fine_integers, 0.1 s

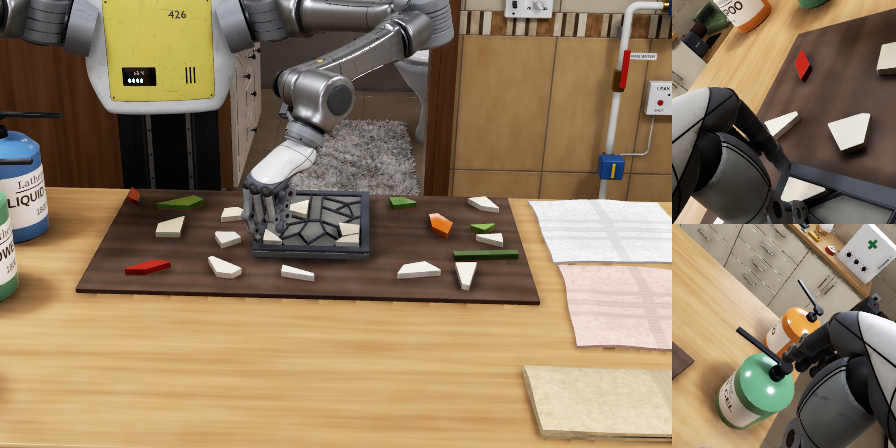R 614 -239 321, 0 0 -100, 100 0 0, 104, tips 9 -10 133, 25 112 135, 7 113 135, -11 113 131. L 695 179 50, 0 0 -100, -60 80 0, 17, tips 15 -27 134, 17 -72 135, 7 -49 68, -11 -46 61. Base. Camera 2103 89 733, -89 13 -43, 13 99 1
61420,-23875,32121,-22201,-22210,36,10370,876,-996,13307,2488,11224,13492,651,11268,13535,-1136,11307,13135,69464,17895,4969,-9973,29772,-40,1712,1472,-2716,13410,1667,-7231,13527,728,-4865,6796,-1077,-4614,6052,0,0,0

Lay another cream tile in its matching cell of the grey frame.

61403,-23878,32126,-22198,-22208,26,10370,876,-993,13308,2491,11221,13493,655,11266,13535,-1140,11305,13136,69331,17891,5578,-9970,29773,-31,1817,1408,-2638,13409,1667,-7431,13527,728,-4765,7396,-1077,-4514,6652,7,7,1
